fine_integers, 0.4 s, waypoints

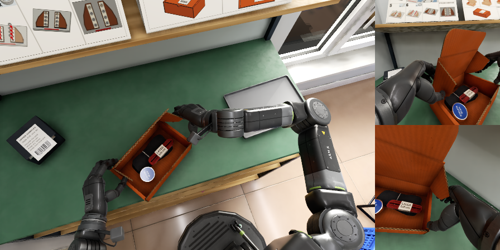R 535 -111 942, 7 28 -96, 100 -2 6, 72, tips 16 4 125, 21 91 126, 4 91 125, -13 91 122, -27 92 108. L 523 130 981, 29 -69 -67, -89 6 -45, 43, tips 15 -20 124, 21 -80 125, 4 -75 125, -12 -71 122, -27 -73 109. Base. Camera 308 65 1652, 29 -26 -92, -61 -79 3
53537,-11130,94246,-21128,-20808,-3720,7164,1591,425,12454,2053,9105,12559,365,9071,12534,-1281,9099,12159,-2724,9162,10834,52338,13033,98134,16518,-21181,11610,4252,1465,-1990,12406,2118,-7950,12522,420,-7535,12502,-1236,-7060,12175,-2745,-7287,10906,0,0,0

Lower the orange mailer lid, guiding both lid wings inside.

53376,-11065,92482,-21165,-20832,-3704,7318,1491,225,12454,2154,9044,12563,360,9054,12533,-1287,9117,12159,-2748,9315,10817,52152,12499,97761,16484,-21192,11588,3979,1537,-2036,12482,2128,-7696,12512,427,-7462,12547,-1234,-7079,12179,-2745,-7270,10906,14,3,0
